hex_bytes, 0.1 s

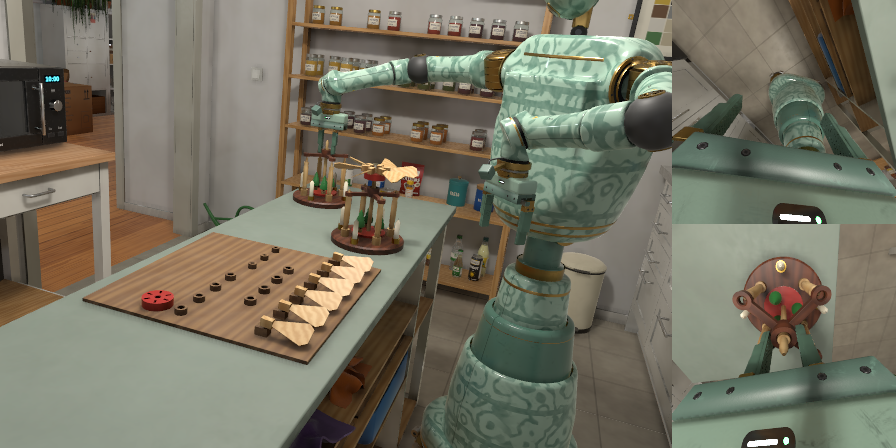R 1 330 1827, 0 100 0, -95 0 30, 33. L 392 344 1146, 1 100 0, -38 0 92, 110. Base. Camera 504, 3 30 95, 100 -10 0

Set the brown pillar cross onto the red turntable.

802800837800800800B9C800800800800800800000800800800
